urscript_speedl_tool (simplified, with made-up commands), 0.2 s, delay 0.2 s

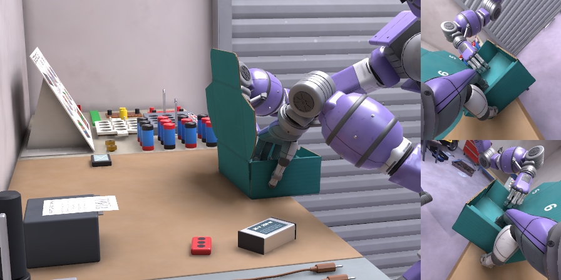R 80 360 1411, -9 99 -6, 26 -3 -97, 55, tips 15 12 124, 21 82 125, 4 82 125, -12 82 122. L 119 339 1209, -27 96 -3, 25 4 -97, 19, tips 14 -30 124, 21 -64 125, 4 -63 125, -12 -61 121. Base. Camera 1197, 0 21 98, 100 1 0

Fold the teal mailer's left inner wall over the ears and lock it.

right: speedl(in_tool([0.000, 0.000, 0.000, 0.00, 0.00, 0.00]), a=5)
right: rq_move(98)
right: set_thumb([0.000, 0.000, 0.000])
right: set_index([0.000, 0.000, 0.000])
right: set_middle([0.000, 0.000, 0.000])
right: set_ring([0.000, 0.000, 0.000])
left: speedl(in_tool([-0.002, 0.005, -0.006, 0.12, 0.01, 0.02]), a=5)
left: rq_move(249)
left: set_thumb([0.000, -0.007, -0.003])
left: set_index([-0.003, 0.008, -0.002])
left: set_middle([-0.002, 0.005, -0.002])
left: set_ring([0.001, 0.005, -0.002])
set_base([0.000, 0.000, 0.00])
